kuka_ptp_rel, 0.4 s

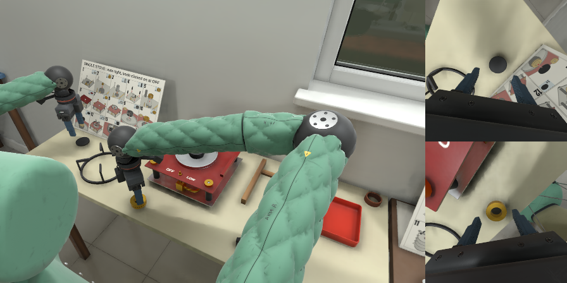R joints 106 -2 -99 117 -80 74 140, 410 268 53, 0 0 -100, -40 -92 0, 69. L joints 99 106 -90 121 92 -98 -35, 447 685 89, 0 0 -100, 77 64 0, 71. Torso joints 460. Base. Camera 121 -279 731, 60 49 -63, 64 -76 2

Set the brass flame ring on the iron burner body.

R: PTP_REL {A1 -1.45, A2 -0.52, A3 -2.11, A4 -0.01, A5 -2.33, A6 -1.31, A7 0.62}
